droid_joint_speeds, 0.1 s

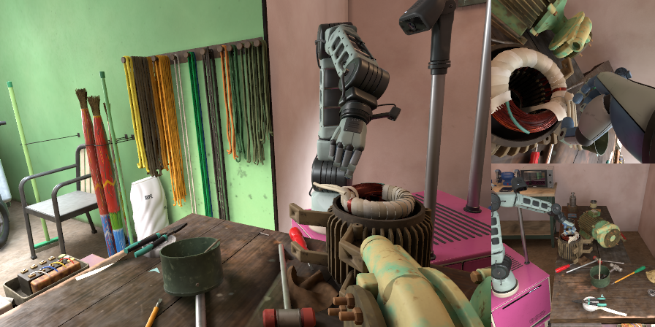R joints -51 -3 21 116 -30 36 30, 460 402 222, 17 -12 -98, 53 85 -1, 16, tips 14 20 91, 14 60 92, 5 37 62, -9 34 56, -18 33 50. Camera 780 979 419, -18 -95 -24, -98 20 -7

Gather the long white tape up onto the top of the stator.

[0.02, 0.04, 0.03, 0.13, -0.21, -0.16, 0.22, 0.80, 0.000, 0.000, 0.000, 0.000, 0.000, 0.000, 0.000, 0.000, 0.000, 0.000, 0.000, 0.000, 0.000, 0.000, 0.000]
